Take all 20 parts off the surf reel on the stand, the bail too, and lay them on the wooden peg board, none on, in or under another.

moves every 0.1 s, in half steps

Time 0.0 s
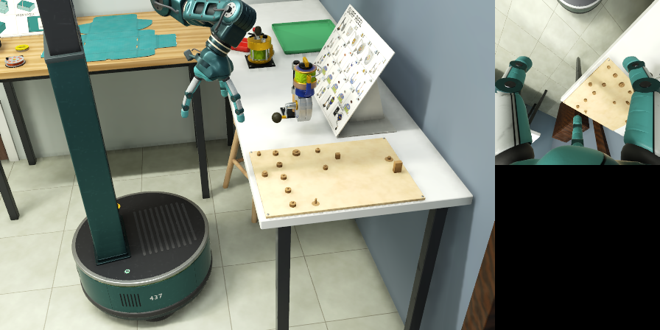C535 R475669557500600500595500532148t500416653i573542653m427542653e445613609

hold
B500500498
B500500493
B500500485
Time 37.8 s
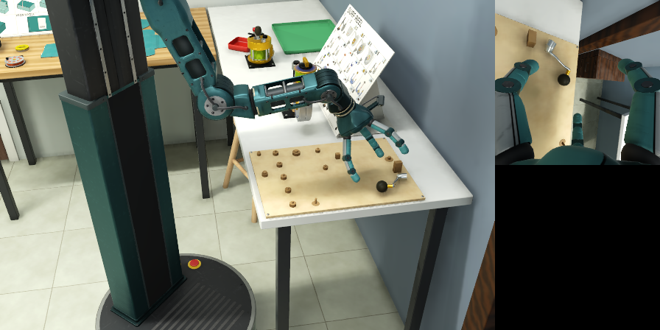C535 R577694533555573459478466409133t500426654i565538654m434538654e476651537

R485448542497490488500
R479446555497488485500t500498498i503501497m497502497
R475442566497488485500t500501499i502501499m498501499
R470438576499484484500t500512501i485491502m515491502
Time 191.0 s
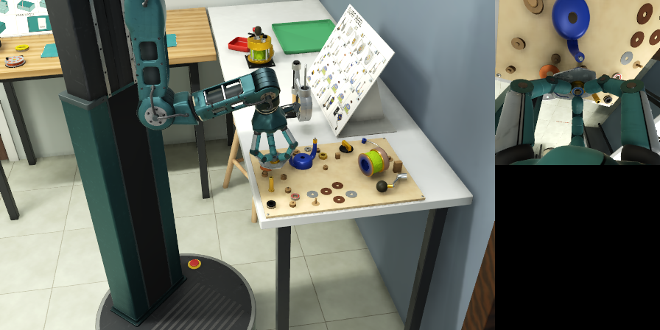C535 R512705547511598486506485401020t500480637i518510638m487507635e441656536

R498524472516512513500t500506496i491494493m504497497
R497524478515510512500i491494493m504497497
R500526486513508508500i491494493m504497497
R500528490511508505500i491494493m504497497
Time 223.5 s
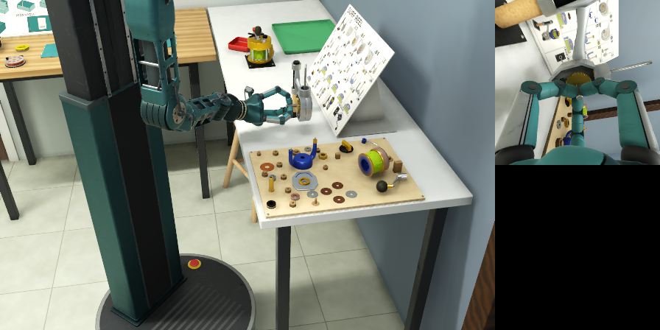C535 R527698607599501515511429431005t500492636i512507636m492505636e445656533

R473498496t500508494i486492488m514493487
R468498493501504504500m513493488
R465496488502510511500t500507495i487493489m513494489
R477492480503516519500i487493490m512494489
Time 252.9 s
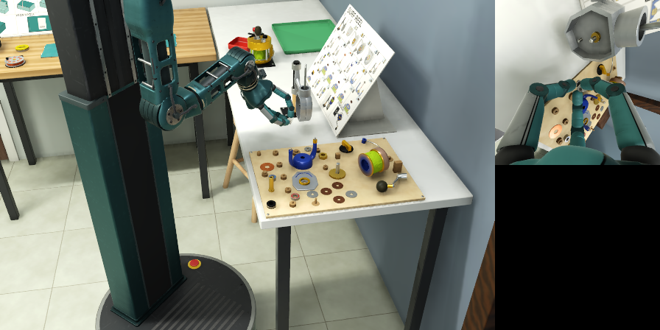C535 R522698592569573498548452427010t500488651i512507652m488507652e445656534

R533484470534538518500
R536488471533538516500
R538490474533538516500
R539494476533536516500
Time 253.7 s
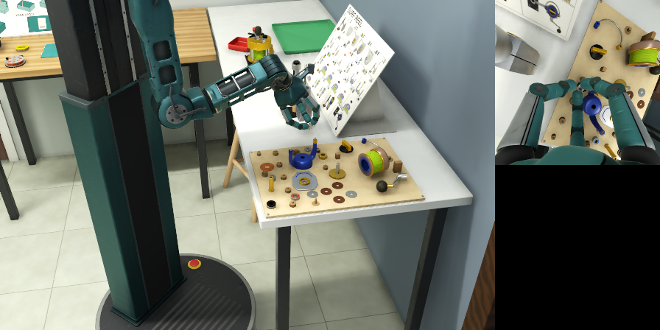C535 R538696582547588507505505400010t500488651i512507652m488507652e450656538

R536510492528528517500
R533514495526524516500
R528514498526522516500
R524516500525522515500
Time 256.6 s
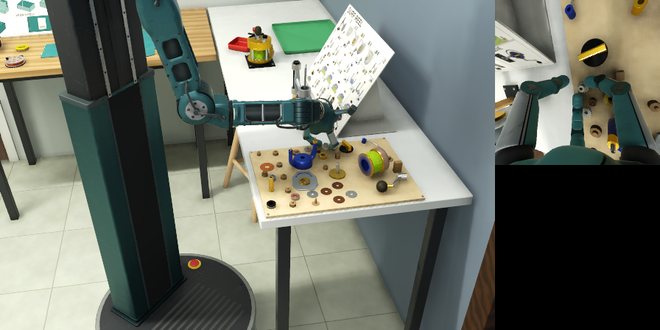C535 R551713582526590536453544424043t500468654i525514654m475514654e464655539

Ri526515499
Ri517510498m479512498
R498506497500500500500i514508498m484509498
Ri514508499m486508499
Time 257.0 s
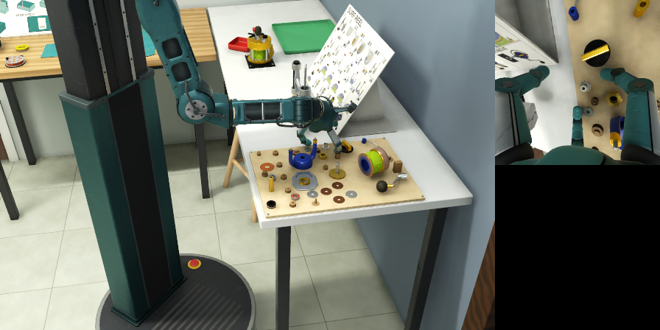C535 R551711583526589536453545424090t500442652i543525653m454527652e464655539

Ri515508499m488507499
Ri515509499
Ri516509498m492505500
Ri517510498
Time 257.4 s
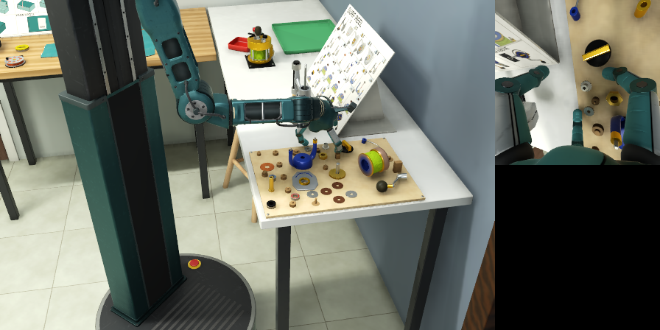C535 R551711583526589537453545424098t500442652i545526652m447531651e464655539

Ri518510498m494503501
Ri518510498m495503501
Ri519511498m496502501
Ri519511497
R500506493i520511497m497502500
R500498493m498501500
R500486490i520512496m499500500
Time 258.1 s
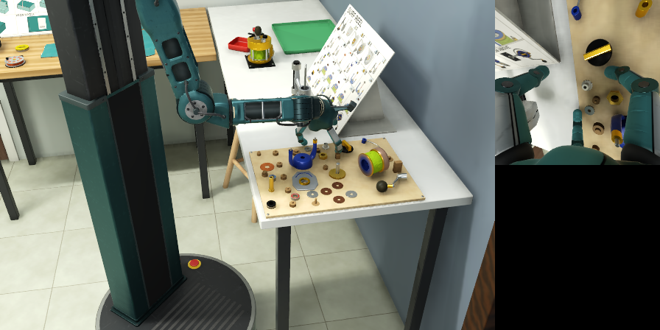C535 R551710584526589537454545424103t500442652i550529652m444532652e464655539

R500472490m504498500
R500460490497500499500i515509497m505497500
R500450493493496497500i499499501
R502442489488490493500i487493503
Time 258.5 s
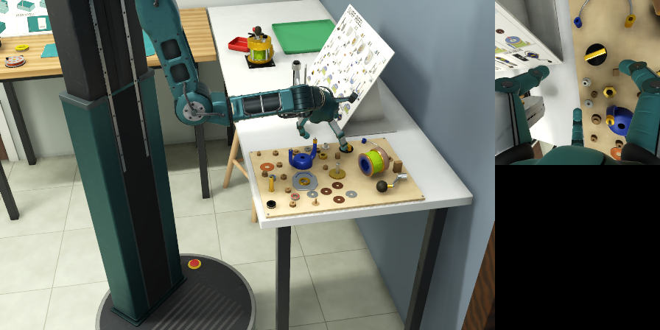C535 R551703582526590535454544423113t500442652i566538649m448530652e462655539

R504436478482486491500i485492503
R505432465476486490500
R505432458474486491500
R505436458474486491500i498499500
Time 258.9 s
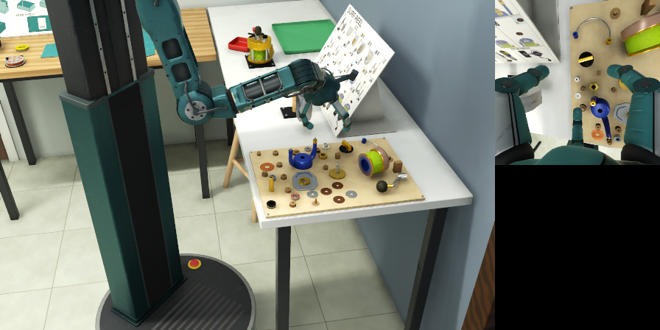C535 R552688574530593523466533412101t500442652i552530653m449529652e464654538

R505440461476488490500
R504446463478490493500
R503454469481490494500
R502464474484492494500
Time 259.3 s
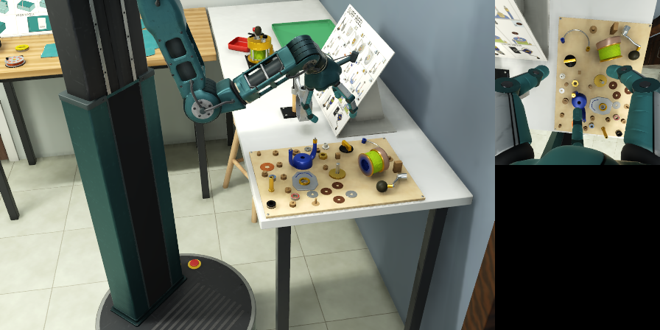C535 R553676566535593510476520405101t500442652i551529652m449529652e469653538

R501474480488494496500
R503482486492496498500
R501490494
hold
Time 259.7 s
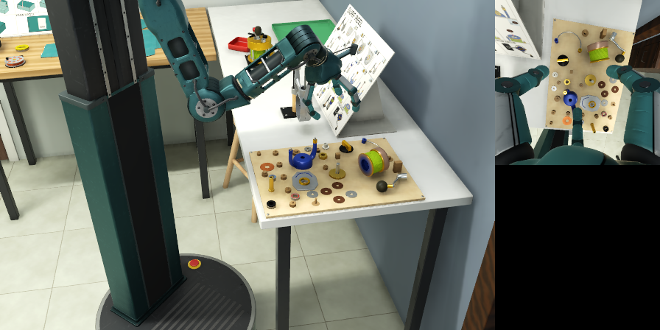C535 R553672563537593505479514403101t500442652i551529652m449529652e471653538

hold
hold
hold
hold
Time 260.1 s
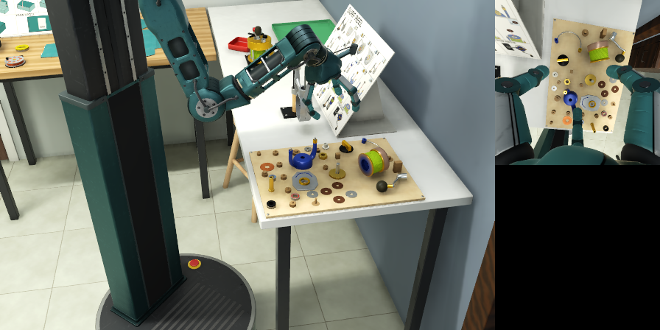C535 R553672563537593505479514403101t500442652i551529652m449529652e471653538

hold
hold
hold
hold
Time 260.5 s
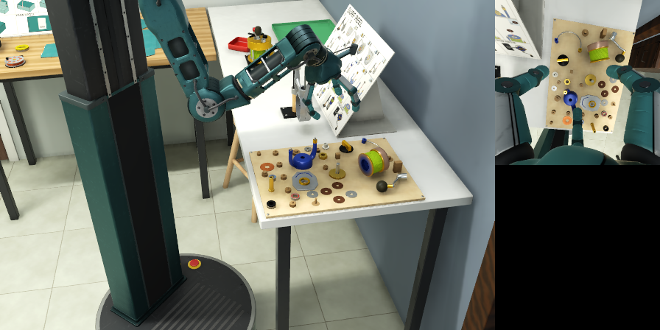C535 R553672563537593505479514403101t500442652i551529652m449529652e471653538

done
